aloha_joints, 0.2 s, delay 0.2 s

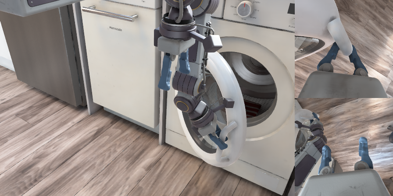R joints 127 -14 49 103 33 -25 27, 311 20 535, 0 0 -100, 0 -100 0, 72. L joints 65 -3 15 69 30 42 24, 385 207 250, 61 22 -76, 34 -94 0, 18. Torso joints 326. Camera 554 -432 809, -48 69 -54, 82 57 0
[1.142, -0.054, 0.261, 1.198, 0.525, 0.735, 0.415, 0.25, 2.221, -0.252, 0.849, 1.799, 0.582, -0.441, 0.467, 1.00, 0.326]

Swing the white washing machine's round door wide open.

[1.063, -0.135, 0.387, 1.332, 0.740, 0.922, 0.502, 0.00, 2.220, -0.254, 0.850, 1.799, 0.582, -0.440, 0.469, 1.00, 0.326]
